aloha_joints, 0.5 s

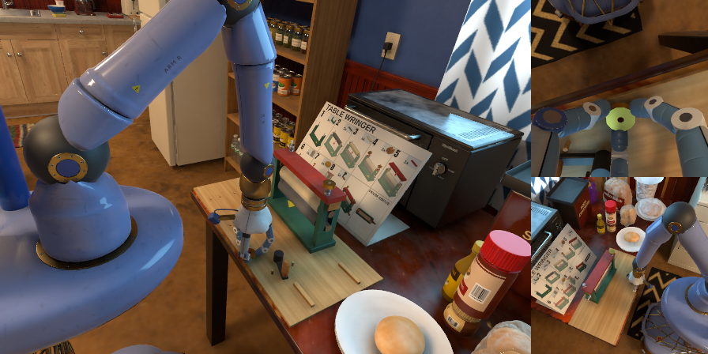R joints 2 41 3 131 -15 9 -29, 390 6 23, 0 0 -100, 71 71 0, 24, tips 0 -19 146, 18 10 146, -18 10 146. Torso joints 557. Base. Camera 101 -522 606, 44 74 -51, 88 -46 9
[0.036, 0.710, 0.060, 2.286, -0.267, 0.153, -0.513, 0.17, 0.000, -0.019, 0.146, 0.018, 0.010, 0.146, -0.018, 0.010, 0.146, 0.557, 0.000, 0.000, 0.000]

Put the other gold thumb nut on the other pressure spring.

[0.183, 0.494, 0.257, 2.286, -0.321, 0.391, -0.742, 0.06, 0.000, -0.012, 0.144, 0.010, 0.006, 0.142, -0.009, 0.005, 0.142, 0.557, 0.000, 0.000, 0.000]
